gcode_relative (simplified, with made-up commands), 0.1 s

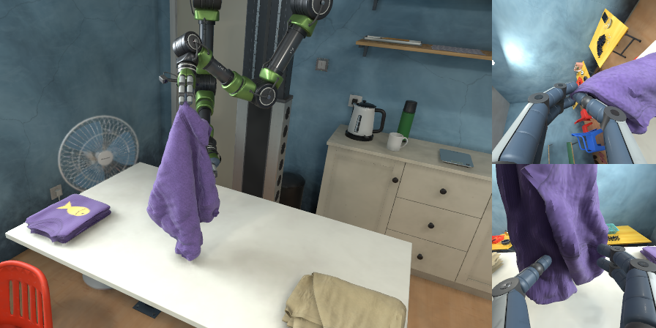R 556 21 220, 98 7 -19, 7 -100 0, 68, tips 0 -43 145, 12 42 146, -12 42 146. L 624 34 506, 81 51 -30, -26 -16 -95, 0, tips 0 6 145, 12 -3 148, -12 -4 146. Base. Camera 1487 611 798, -83 -36 -42, -42 90 7

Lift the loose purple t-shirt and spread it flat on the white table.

T1 G91 G1 X7.0 Y-0.3 Z0.1 A0.0 B0.0 C0.0 S68.5
